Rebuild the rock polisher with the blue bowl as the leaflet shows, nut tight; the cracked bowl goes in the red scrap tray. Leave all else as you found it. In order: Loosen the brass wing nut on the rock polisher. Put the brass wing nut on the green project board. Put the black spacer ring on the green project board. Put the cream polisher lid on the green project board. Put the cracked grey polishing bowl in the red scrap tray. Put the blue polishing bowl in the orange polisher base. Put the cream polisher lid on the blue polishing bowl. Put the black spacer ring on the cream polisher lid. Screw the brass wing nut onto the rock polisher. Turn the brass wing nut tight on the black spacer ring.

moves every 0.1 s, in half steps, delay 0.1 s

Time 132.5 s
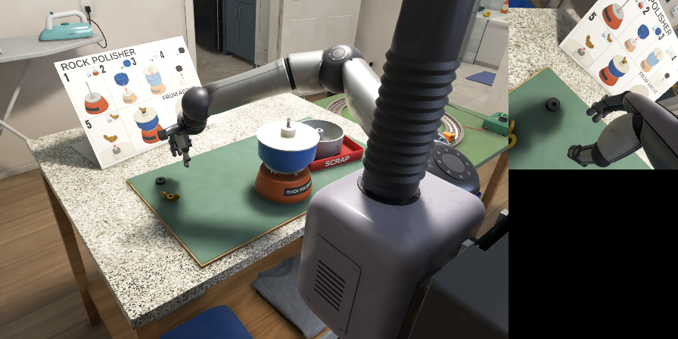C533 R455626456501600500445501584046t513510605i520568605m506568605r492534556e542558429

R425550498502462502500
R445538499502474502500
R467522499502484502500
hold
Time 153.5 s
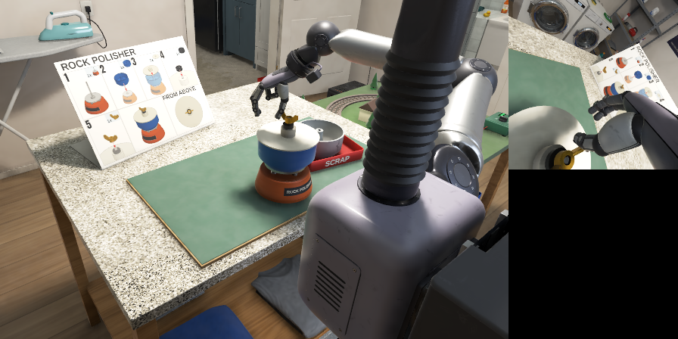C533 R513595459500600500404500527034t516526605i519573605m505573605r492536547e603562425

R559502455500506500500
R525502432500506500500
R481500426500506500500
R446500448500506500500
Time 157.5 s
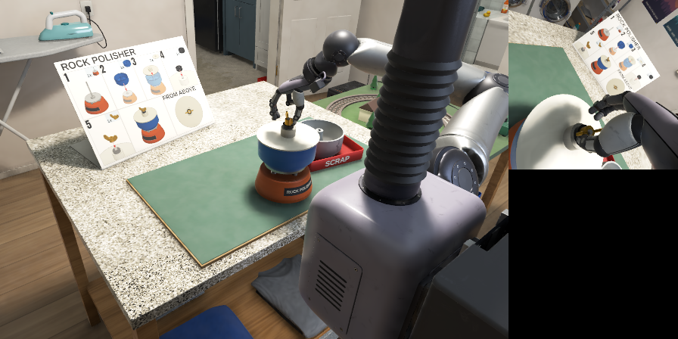C533 R521596453500600500418500558034t511526605i519573605m505573605r492536547e611567420

hold
R496498499t502500500i501491500m501492500r500498508
Ri501487500m501488500
R498496502t502500500i501488500m500488500
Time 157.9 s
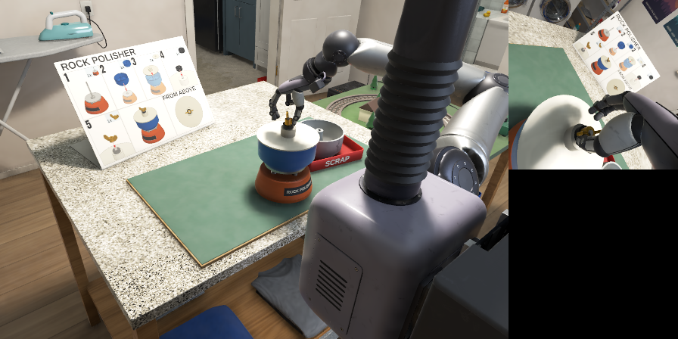C533 R521596453500600500418500558033t511526605i519572605m505572605r492535549e611567420

Rt502501499i500495500m500494500
R498496502t502506498i500502500m500502499
R498496502t502511497i499502500m500502499r500500498
Rt502514496i499499500m500499499
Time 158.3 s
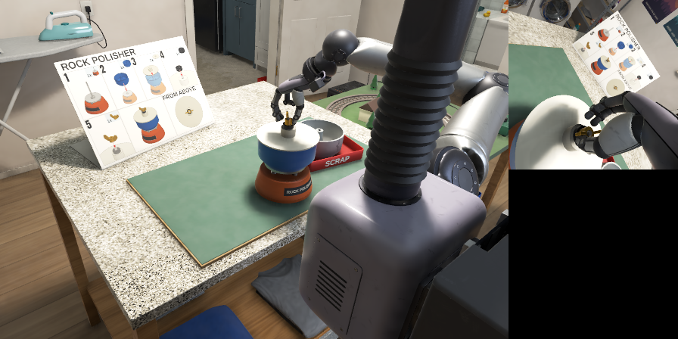C533 R521596453500600500418500558023t511525604i520561605m505561605r492534555e611567420

R498496502500506500500t503514496i499497499m500497499r500500497
R496496501502530500500t502514496i500496499m500496499e493498505
R493498503502556500500t502513496i500496499m500497499r500500498
R491498502500578500500r500500498
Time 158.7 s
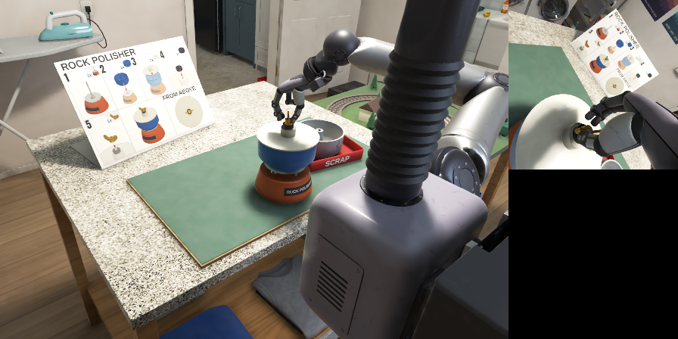C533 R522595453500600500421500561017t512530604i519560604m505560604r492534552e611567421

R491498504500588500500t500491501i501497501m500497502r500500504
R492496507502592500500t500488501
R494498507502592500500t501488501
R497498504502592500500t501492500
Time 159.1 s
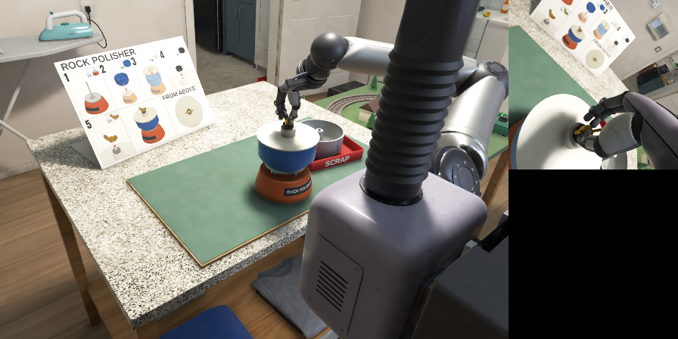C533 R521595453500600499456501590019t512525604i520556605m505557605r492533554e606561423

R500498502502592500500t502496500e432448514
R500498500500592498500
R500498500500592498500t502501500
R500498500500592498500t501507499i499498500m500496499r500500499
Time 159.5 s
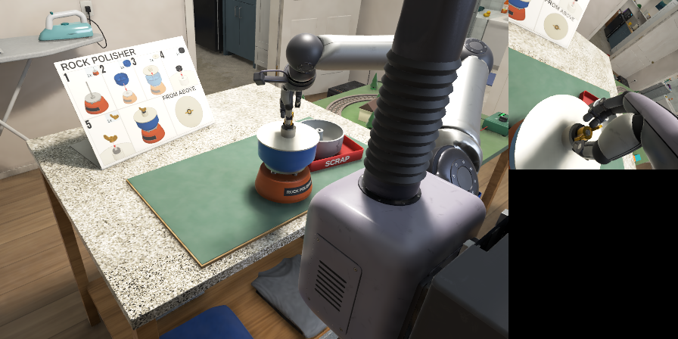C533 R521595454500600500507500600026t512518604i520556605m506557606r492534556e595552425

R500498500500592498500t502513498i499495499m499494498r500500497e420442493
R500498498502592498500t502516496i499494498m499492497e418432481
R502498498502590500500t502514497m499493497e419430469
R502498498502578500500t502508498i500499500m499493498r500500498e429442469
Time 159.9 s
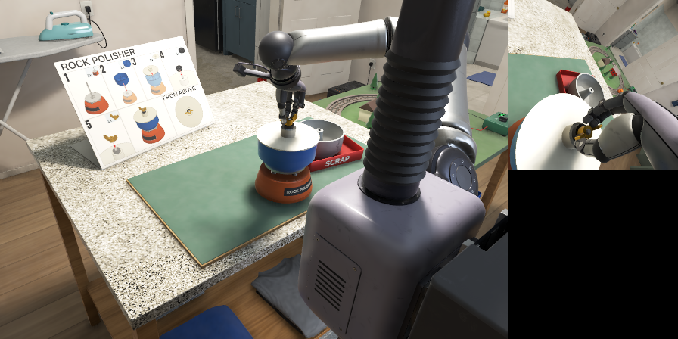C533 R521595455500600499556501583018t511523604i519551604m506557606r492534553e582543425

R502496498502566500500t503504499m499494498r500500498e440456473
R503496496500556500500t503503500i500502501m499496499r500500498e448466477
R503496496500552500500t504503500i500503501r500500498e452472478
R503498495500550500500t504502500m499497499r500501499e454476478
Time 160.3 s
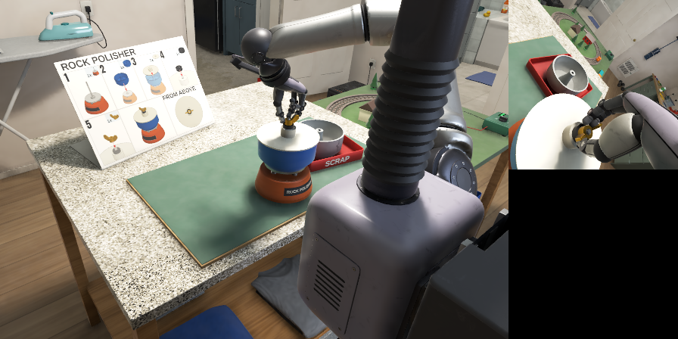C533 R521595455500600500584500554018t509523604i519551604m506557606r492534551e571534420

R503498495500550500500i500503500e455480480
R504498493500550500500t505502500m499498499r500501501e455484480
R504498493500548500500t505501500r500500502e457488483
R502498492500540500500e466492487
